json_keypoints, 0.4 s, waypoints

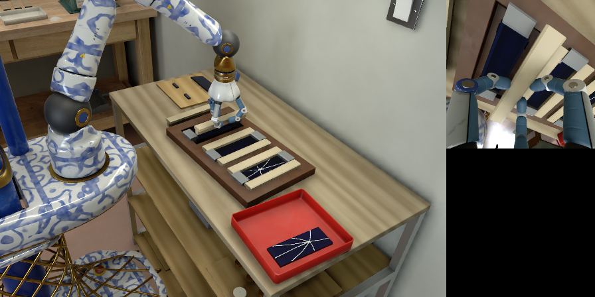R 481 -85 915, 0 0 -100, 2 -100 0, 32, tips 0 -26 134, 19 13 132, -19 13 132. Base. Camera -147 -930 1592, 48 64 -59, 81 -58 3
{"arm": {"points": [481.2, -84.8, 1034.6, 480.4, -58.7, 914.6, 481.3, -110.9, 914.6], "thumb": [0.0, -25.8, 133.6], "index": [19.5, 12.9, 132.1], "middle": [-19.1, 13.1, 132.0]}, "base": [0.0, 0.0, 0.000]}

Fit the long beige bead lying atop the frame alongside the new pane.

{"arm": {"points": [481.6, -80.6, 1015.4, 480.8, -61.2, 895.5, 481.2, -98.6, 895.3], "thumb": [0.0, -17.6, 129.6], "index": [16.2, 7.1, 129.7], "middle": [-16.0, 6.3, 129.0]}, "base": [0.1, -0.4, 0.000]}
